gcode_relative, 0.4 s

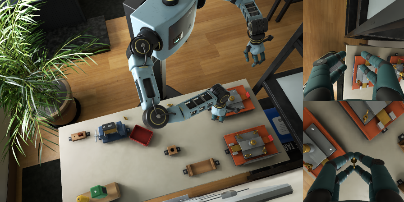R 453 -106 109, 23 5 -97, 24 -97 0, 0, tips 19 -6 131, 19 8 131, -19 9 131, -19 -5 131. L 431 248 182, 28 0 -96, 82 -51 24, 33, tips 19 25 131, 19 -24 131, -19 -24 131, -19 24 131. Base. Camera 483 -593 1138, -32 30 -90, 78 63 -7

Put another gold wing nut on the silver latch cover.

T1 G91 G1 X6.7 Y58.6 Z-24.5 A-2.8 B9.8 C-0.7 S0.0
T2 G91 G1 X0.2 Y0.3 Z-0.1 A0.0 B0.0 C0.0 S33.0
